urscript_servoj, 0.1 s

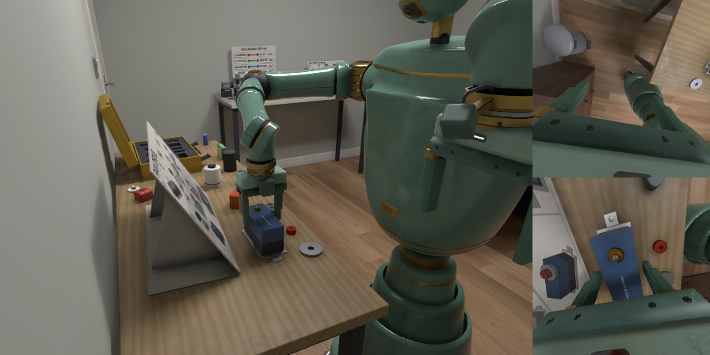R joints 97 30 -103 105 -122 92 -41, 453 -105 70, 0 0 -100, -100 0 0, 72. L joints 0 122 17 123 148 -93 66, 369 347 275, 0 0 -100, 0 -100 0, 110. Torso joints 303. Base. Camera 717 570 476, -35 -86 -38, -92 38 -1
servoj([1.6909, 0.5164, -1.7994, 1.8371, -2.1345, 1.5977, -0.7138]) # right
rq_move(88) # right
servoj([-0.0062, 2.1312, 0.3012, 2.1552, 2.5854, -1.6285, 1.1474]) # left
rq_move(0) # left
set_torso([0.303])
set_base([0.000, 0.000, 0.0000])

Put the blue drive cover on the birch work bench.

servoj([1.6900, 0.5152, -1.7997, 1.8339, -2.1339, 1.5971, -0.7156]) # right
rq_move(153) # right
